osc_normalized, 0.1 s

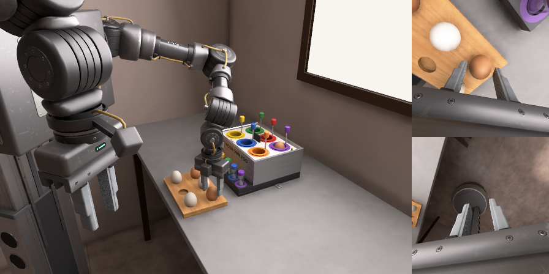R 420 -300 1186, 0 0 -100, -9 -100 0, 33. L 420 240 855, 0 0 -100, 96 -30 0, 49. Base. Camera 668 -573 1459, -28 86 -43, 95 30 -2

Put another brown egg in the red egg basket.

[0.000, 0.000, 0.000, 0.000, 0.000, 0.000, 0.40, 0.000, 0.000, 0.000, 0.007, 0.002, 0.001, 0.12, 0.000, 0.000, 0.000]
